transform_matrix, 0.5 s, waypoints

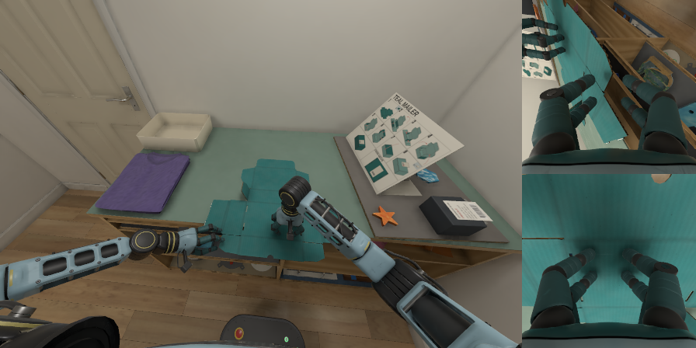R 428 -56 18, 0 0 -100, 0 100 0, 36, tips 19 -26 131, 19 26 131, -19 26 131, -19 -26 131. L 367 191 9, 38 -70 -60, -28 53 -80, 36, tips 18 26 131, 19 -26 131, -19 -26 131, -19 26 131. Base. Camera 129 9 615, 68 6 -73, 9 -100 0
right matrix: -1.000 -0.001 0.005 0.428 -0.001 1.000 -0.001 -0.056 -0.005 -0.001 -1.000 0.018; gripper: 0.036; thumb: 0.019 -0.026 0.131; index: 0.019 0.026 0.131; middle: -0.019 0.026 0.131; ring: -0.019 -0.026 0.131
left matrix: -0.882 -0.281 0.380 0.367 -0.472 0.531 -0.704 0.191 -0.004 -0.799 -0.601 0.009; gripper: 0.036; thumb: 0.018 0.026 0.131; index: 0.019 -0.026 0.131; middle: -0.019 -0.026 0.131; ring: -0.019 0.026 0.131
base: 0.000 0.000 0.000

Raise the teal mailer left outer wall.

right matrix: -1.000 0.001 0.003 0.427 0.001 1.000 -0.001 -0.057 -0.003 -0.001 -1.000 0.008; gripper: 0.037; thumb: 0.019 -0.026 0.132; index: 0.019 0.027 0.131; middle: -0.019 0.028 0.131; ring: -0.019 -0.026 0.132
left matrix: -0.885 -0.265 0.383 0.382 -0.465 0.547 -0.696 0.164 -0.025 -0.794 -0.607 0.012
